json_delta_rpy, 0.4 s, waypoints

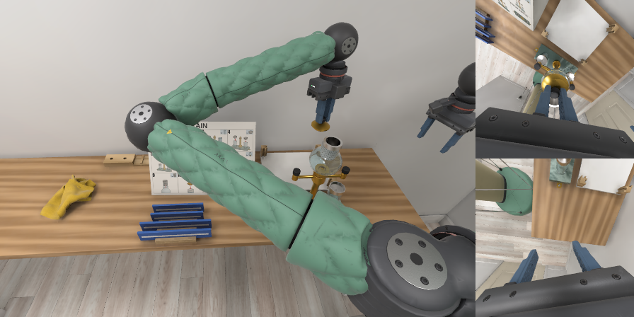R 538 -94 340, 1 0 -100, 88 48 1, 68. L 538 264 402, -12 -5 -99, 46 -89 -1, 17. Base. Camera -89 486 816, 72 3 -69, 7 -100 2

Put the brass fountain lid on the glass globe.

{"right": {"position": {"x": 0.0, "y": 0.2, "z": -0.1}}, "left": {"position": {"x": -41.8, "y": -33.5, "z": -0.1}, "rotation": {"roll": 0.0, "pitch": 0.0, "yaw": 0.6}, "grip": 0.10}}
